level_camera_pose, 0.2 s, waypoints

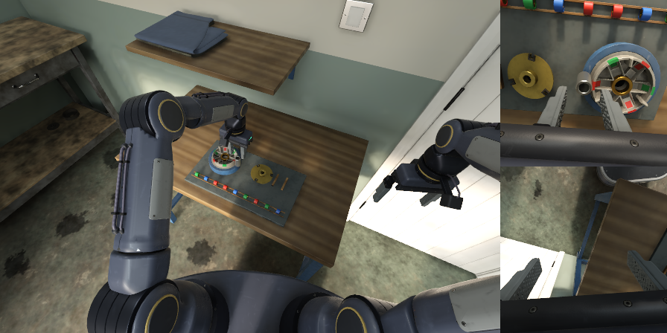R 392 523 284, 0 100 0, -100 0 10, 110. L -50 669 565, 0 100 0, -89 0 46, 42. Base. Camera 784, 0 80 60, 100 0 0
R598631321500600500400500510110 L488667391500600500411500546042 B500500500

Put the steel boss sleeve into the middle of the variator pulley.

L487671391
